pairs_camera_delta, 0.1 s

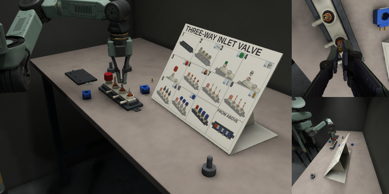R -90 -70 1178, 2 90 43, 99 -8 12, 7. Base. Camera 1391, -2 -90 -44

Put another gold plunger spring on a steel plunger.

position x=+0 y=+5 z=+3 rotation rx=+0.1 ry=+0.0 rz=+0.0 grip=+1 | base forward=+0 left=+0 turn_left=+0.0
